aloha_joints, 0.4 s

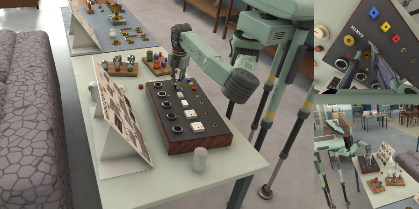R joints -55 97 70 139 70 97 58, 512 -80 103, -1 0 -100, -58 81 0, 22. Torso joints 615. Base. Camera 966 831 727, -29 -75 -60, -94 34 3
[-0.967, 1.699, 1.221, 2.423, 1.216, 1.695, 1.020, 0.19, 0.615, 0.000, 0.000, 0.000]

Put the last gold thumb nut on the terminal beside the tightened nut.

[-0.966, 1.694, 1.220, 2.428, 1.224, 1.698, 1.992, 0.10, 0.615, 0.000, 0.000, 0.000]
